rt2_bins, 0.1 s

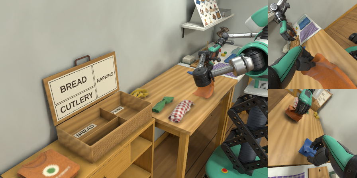R 450 -315 927, 5 9 -99, 42 90 10, 30, tips 15 24 124, 21 69 126, 4 69 125, -12 70 122, -27 72 109. L 370 -45 912, -1 0 -100, 0 100 0, 0, tips 13 -42 125, 20 -54 127, 4 -52 126, -13 -47 122, -28 -49 109. Base. Camera -218 1688 1712, 53 -71 -46, -80 -59 0

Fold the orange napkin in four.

0 128 128 128 128 128 128 175 128 128 128 128 128 128 128 128 128 128 128 128 128 128 128 128 120 119 128 128 128 253 128 128 128 128 128 128 128 128 128 128 128 128 128 128 128 128 128 128
